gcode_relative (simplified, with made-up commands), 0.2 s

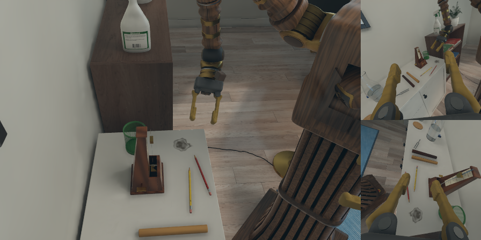R 333 -379 218, 70 40 -59, 58 -80 14, 50. L 416 41 371, 4 -100 -5, -100 -4 4, 100. Camera 897 -5 837, -56 -46 -68, -65 76 2

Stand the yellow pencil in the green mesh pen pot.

T1 G91 G1 X30.8 Y16.0 Z-30.1 A-4.7 B5.8 C0.0 S49.7
